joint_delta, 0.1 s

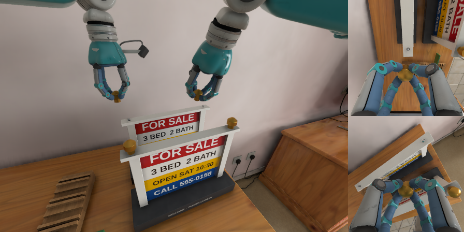R joints 63 47 -55 115 60 -89 -127, 478 -151 332, 38 11 -92, -85 -34 -39, 21, tips 0 -17 123, 17 0 123, 0 18 123, -17 0 123. L joints 82 24 -65 68 82 -94 111, 529 73 327, -1 1 -100, -60 -80 0, 21, tips 0 16 123, 18 0 123, 0 -18 123, -17 0 123. Torso joints 580. Base. Head -12 29. Camera 165 -18 441, 86 -18 -48, -20 -98 0

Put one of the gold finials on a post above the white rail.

R504502516400560515446485t499511494i485499493m496483491r515499493 L496494504499491502587485t499488493i486500493m497516492r516500492 B500500500
